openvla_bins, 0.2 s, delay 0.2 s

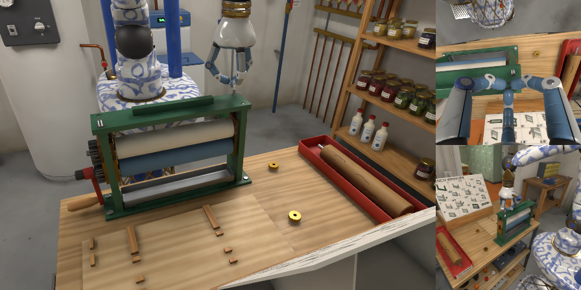R 33 -142 680, -3 84 54, 97 15 -18, 10, tips 0 -13 132, 11 6 132, -11 7 132. Base. Camera 519, 2 -84 -54

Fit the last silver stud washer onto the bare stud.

128 127 129 128 118 122 0 128 128 128 128 128 128 128 128 128 128 128 128
